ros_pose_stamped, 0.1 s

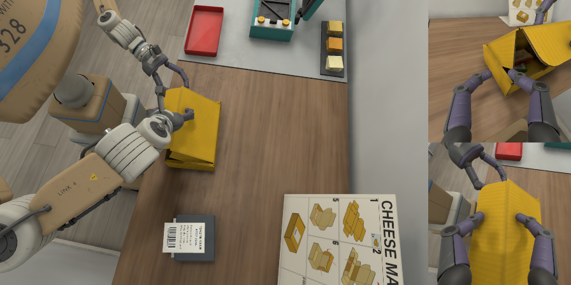R 400 -80 163, -6 67 -74, 100 7 -2, 57, tips 0 -37 146, 0 38 146. L 390 34 100, 77 -46 -44, -45 -88 14, 29, tips 0 24 147, 0 -22 147. Base. Camera 567 -358 724, -6 33 -94, 99 13 -2
right_pose: {position: {x: 0.4004, y: -0.0799, z: 0.1626}, orientation: {x: -0.640, y: -0.679, z: -0.239, w: 0.267}}
right_gripper: {position: 0.0575}
right_thumb: {thumb_x: 0.0000, thumb_y: -0.0365, thumb_z: 0.1457}
right_index: {index_x: 0.0000, index_y: 0.0375, index_z: 0.1464}
left_pose: {position: {x: 0.3895, y: 0.0336, z: 0.1000}, orientation: {x: 0.834, y: -0.160, z: 0.497, w: 0.180}}
left_gripper: {position: 0.0286}
left_thumb: {thumb_x: 0.0000, thumb_y: 0.0236, thumb_z: 0.1467}
left_index: {index_x: 0.0000, index_y: -0.0216, index_z: 0.1466}
base: {forward: 0.0000, left: 0.0000, turn_left: 0.000}

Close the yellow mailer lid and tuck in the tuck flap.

right_pose: {position: {x: 0.4004, y: -0.0799, z: 0.1619}, orientation: {x: -0.640, y: -0.679, z: -0.238, w: 0.268}}
right_gripper: {position: 0.0549}
right_thumb: {thumb_x: 0.0000, thumb_y: -0.0362, thumb_z: 0.1454}
right_index: {index_x: 0.0000, index_y: 0.0350, index_z: 0.1474}
left_pose: {position: {x: 0.4127, y: 0.0447, z: 0.0963}, orientation: {x: 0.852, y: -0.092, z: 0.456, w: 0.241}}
left_gripper: {position: 0.0299}
left_thumb: {thumb_x: 0.0000, thumb_y: 0.0236, thumb_z: 0.1464}
left_index: {index_x: 0.0000, index_y: -0.0230, index_z: 0.1465}
base: {forward: -0.0001, left: 0.0000, turn_left: 0.000}
